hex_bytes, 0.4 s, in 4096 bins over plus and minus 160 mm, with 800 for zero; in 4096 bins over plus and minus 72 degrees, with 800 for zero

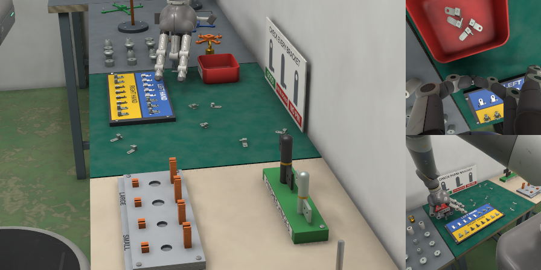R -76 638 1749, -1 100 -9, -17 -10 -98, 3, tips 0 -15 158, 30 117 164, 0 11 160, -30 118 163. Camera 1446, -1 43 90, 100 2 0

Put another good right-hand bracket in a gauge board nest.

6E09C17AD80685641BFFF8008008008007D98158008008008007E0818
